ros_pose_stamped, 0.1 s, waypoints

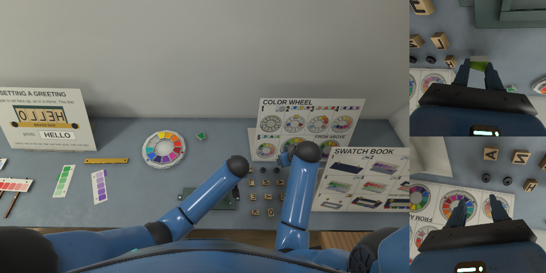R 466 -338 106, 35 -12 -93, -23 95 -20, 53. L 440 -123 53, 34 -8 -94, 22 97 0, 36. Base. Head 0 57. Camera 100 0 848, 54 0 -84, 0 -100 0
right_pose: {position: {x: 0.4663, y: -0.3375, z: 0.1062}, orientation: {x: -0.132, y: 0.973, z: -0.082, w: 0.170}}
right_gripper: {position: 0.0527}
left_pose: {position: {x: 0.4400, y: -0.1232, z: 0.0533}, orientation: {x: 0.111, y: 0.978, z: -0.022, w: 0.175}}
left_gripper: {position: 0.0356}
base: {forward: 0.0000, left: 0.0000, turn_left: 0.000}
head: {pan: 0.000, tilt: 0.995}

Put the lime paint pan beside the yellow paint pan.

right_pose: {position: {x: 0.4668, y: -0.3368, z: 0.1064}, orientation: {x: -0.132, y: 0.973, z: -0.082, w: 0.170}}
left_pose: {position: {x: 0.4500, y: -0.1032, z: 0.0733}, orientation: {x: 0.110, y: 0.978, z: -0.019, w: 0.175}}
left_gripper: {position: 0.0256}
base: {forward: 0.0000, left: -0.0002, turn_left: 0.000}
head: {pan: 0.015, tilt: 0.999}
